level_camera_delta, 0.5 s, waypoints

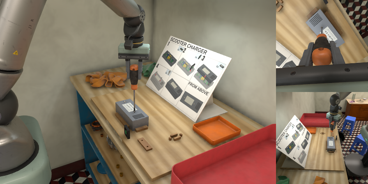R -13 361 850, 0 100 -1, -99 0 11, 32. Camera 1391, 0 45 89, 100 -1 0

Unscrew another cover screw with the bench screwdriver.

R501493500501506500490
